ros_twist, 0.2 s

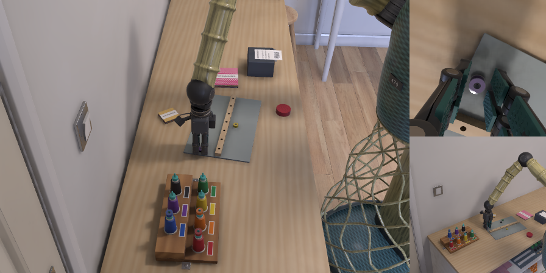R 731 -217 28, 1 0 -100, -36 -93 0, 28. Base. Camera 1066 863 1080, -23 -71 -67, -95 31 0

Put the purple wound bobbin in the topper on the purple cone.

twist: {linear: {x: 0.000, y: -0.001, z: -0.002}, angular: {x: 0.00, y: 0.00, z: 0.00}}
gripper: {position: 0.013}
cmd_vel: {linear: {x: 0.000, y: 0.000}, angular: {z: 0.00}}
